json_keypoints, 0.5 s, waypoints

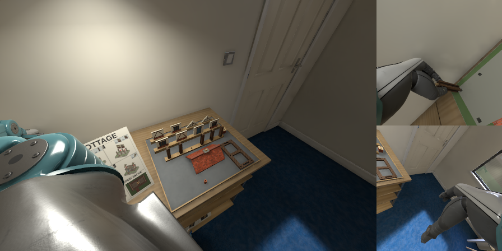R 429 -200 308, 0 0 -100, 100 0 0, 96, tips 15 -12 123, 21 106 124, 4 106 125. L -95 858 123, -20 7 -98, -27 -96 -1, 3, tips 16 -35 124, 16 -60 125, 6 -45 63. Base. Head 43 41. Camera 108 57 619, 55 51 -66, 68 -73 0
{"right": {"points": [428.6, -199.7, 428.4, 370.6, -199.7, 308.5, 486.6, -199.7, 308.4], "thumb": [15.0, -12.0, 123.1], "index": [21.2, 105.6, 124.3], "middle": [4.0, 106.3, 125.3]}, "left": {"points": [-71.0, 849.7, 240.6, -98.4, 847.4, 123.2, -92.3, 869.1, 123.5], "thumb": [15.8, -34.8, 123.8], "index": [16.4, -60.0, 124.8], "middle": [6.4, -44.8, 62.9]}, "base": [0.0, 0.0, 0.000], "head": [0.751, 0.722]}

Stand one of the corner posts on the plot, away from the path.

{"left": {"points": [-73.4, 849.9, 235.7, -100.3, 848.5, 118.3, -95.9, 868.2, 118.8], "thumb": [17.8, -46.8, 119.8], "index": [17.5, -49.1, 120.6], "middle": [6.4, -44.9, 62.9]}, "head": [0.749, 0.722]}
